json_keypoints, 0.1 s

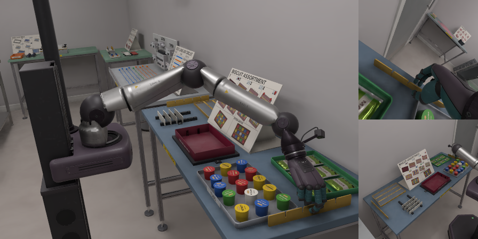R 587 -437 885, 0 0 -100, -1 -100 0, 16, tips 15 31 125, 24 62 125, 6 62 126, -10 40 66, -21 39 60. Base. Camera 30 -1115 1460, 26 91 -34, 95 -30 -7
{"arm": {"points": [586.8, -436.5, 1005.1, 587.2, -418.9, 885.0, 587.0, -455.2, 885.2], "thumb": [15.2, 30.8, 124.5], "index": [23.7, 62.2, 125.0], "middle": [6.0, 62.1, 125.5], "ring": [-9.9, 40.0, 66.1], "little": [-21.5, 39.1, 59.9]}, "base": [0.0, 0.0, 0.000]}

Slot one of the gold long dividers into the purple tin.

{"arm": {"points": [587.0, -436.6, 1005.2, 587.3, -422.1, 885.1, 587.2, -452.1, 885.2], "thumb": [15.2, 36.8, 124.5], "index": [23.7, 58.2, 126.0], "middle": [6.0, 57.1, 125.5], "ring": [-10.0, 40.3, 66.2], "little": [-21.3, 39.1, 60.1]}}
